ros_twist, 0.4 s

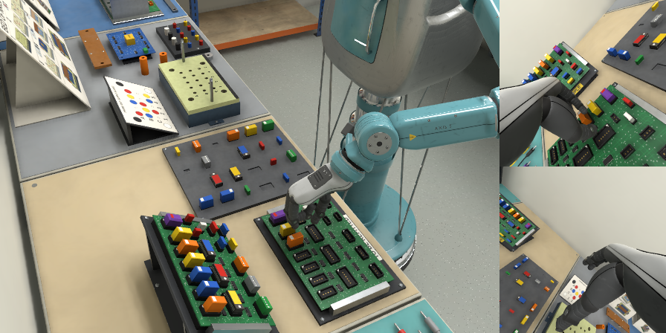R 468 71 392, 0 0 -100, 100 0 0, 96, tips 15 -12 123, 21 106 124, 4 106 125. L 491 407 61, 1 0 -100, -99 11 -1, 14, tips 15 -26 124, 15 -67 126, 6 -43 74. Base. Camera 869 944 780, -32 -67 -67, -91 42 1

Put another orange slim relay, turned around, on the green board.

right_twist: {linear: {x: 0.000, y: 0.000, z: 0.000}, angular: {x: 0.00, y: 0.00, z: 0.00}}
right_gripper: {position: 0.096}
right_thumb: {thumb_x: 0.000, thumb_y: 0.000, thumb_z: 0.000}
right_index: {index_x: 0.000, index_y: 0.000, index_z: 0.000}
right_middle: {middle_x: 0.000, middle_y: 0.000, middle_z: 0.000}
left_twist: {linear: {x: -0.002, y: -0.219, z: 0.005}, angular: {x: 0.00, y: 0.01, z: -0.88}}
left_gripper: {position: 0.003}
left_thumb: {thumb_x: 0.001, thumb_y: -0.023, thumb_z: -0.005}
left_index: {index_x: 0.001, index_y: 0.019, index_z: -0.006}
left_middle: {middle_x: 0.002, middle_y: 0.000, middle_z: -0.003}
cmd_vel: {linear: {x: 0.000, y: 0.000}, angular: {z: 0.000}}
